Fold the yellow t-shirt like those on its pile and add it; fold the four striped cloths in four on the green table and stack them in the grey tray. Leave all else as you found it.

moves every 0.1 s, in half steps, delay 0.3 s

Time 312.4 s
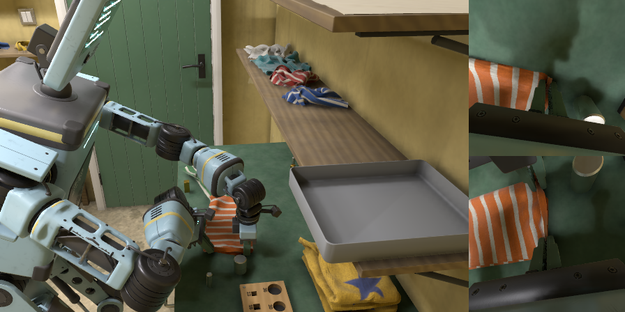C528 R484698470548587508500509400003e459644389 L511698470499600504500504400007e453628516

hold
hold
L501508506
hold
L501506506
hold
hold
hold
R500504502
hold
R500506500
hold
hold
L502508504
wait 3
L501506506
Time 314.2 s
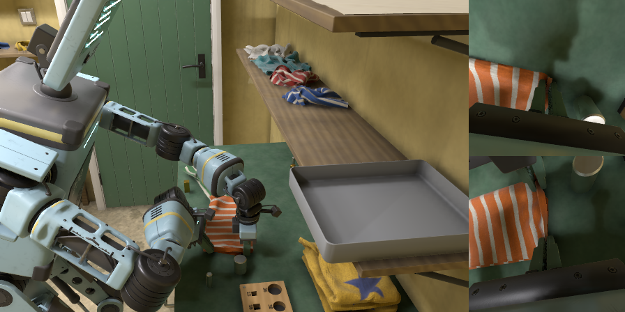C528 R484698470548587508500509400003e459644389 L511698470499600504500504400007e453628516

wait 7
L502508504
hold
hold
L502506504
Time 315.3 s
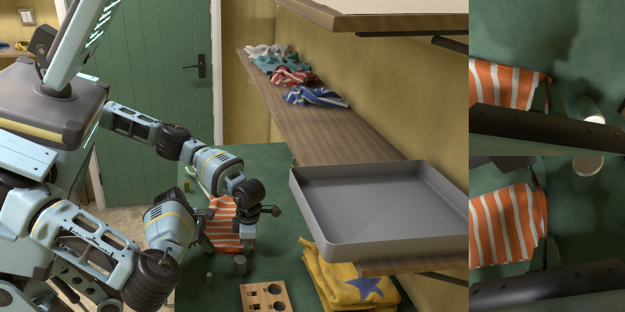C528 R484698470548587508500509400003e459644389 L511698470499600504500504400007e453628516

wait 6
L502508504
hold
hold
R500504500 L502506504
R500502500
L502504504
R500500502 L502502504
R500498502 L502500504
hold
L502500504502500498495
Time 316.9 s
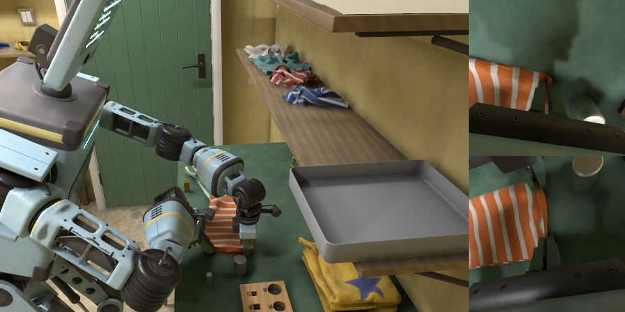C528 R484698470548587508500509400003e459644389 L511698470499600504500504400007e453628516

R500500500
L500502500500500500500
hold
hold
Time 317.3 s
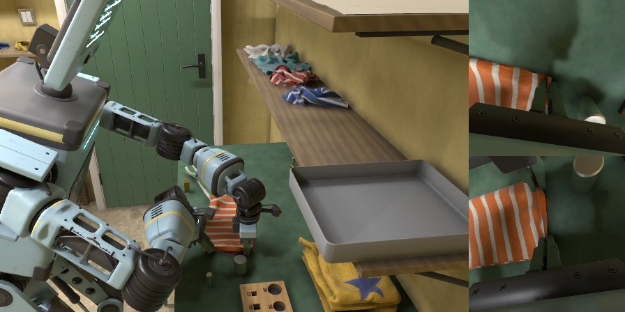C528 R484698470548588508500509400003e459644389 L511698470500600505500505400004e453628516

hold
R498494500498500502500 L500498500
R498488500496500502500 L500492500496498500500
R498480504494500501500 L500484500
R498474504492500501500 L498476500494500499500
